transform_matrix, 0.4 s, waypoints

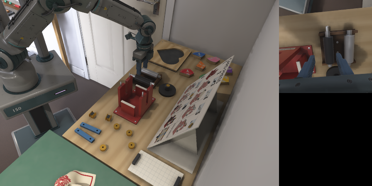R 331 500 107, 0 -2 -100, -39 92 -2, 50. Base. Camera 963 10 753, -56 42 -71, 58 82 3
matrix: -0.919 -0.395 -0.002 0.331 -0.395 0.919 -0.017 0.500 0.008 -0.015 -1.000 0.107; gripper: 0.050
base: 0.000 0.000 0.000

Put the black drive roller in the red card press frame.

matrix: -0.919 -0.395 0.003 0.326 -0.395 0.919 -0.014 0.510 0.003 -0.014 -1.000 0.054
